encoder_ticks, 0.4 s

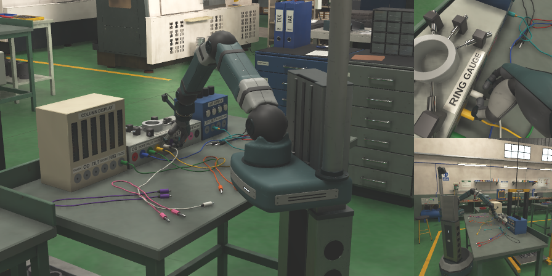R joints 82 51 81 27 76, 191 -653 42, 60 -6 -80, -71 -50 -49, 13, tips 17 27 106, 17 67 108, 6 44 74. Torso joints 665. Base. Camera 723 1636 767, -27 -92 -28, -96 29 0
2978,2632,2970,2351,2910,13,17,27,106,17,67,108,6,44,74,665,0,0,2048

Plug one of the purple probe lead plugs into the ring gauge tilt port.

3018,2532,3038,2416,2782,14,17,27,107,18,67,108,6,44,74,665,0,0,2048
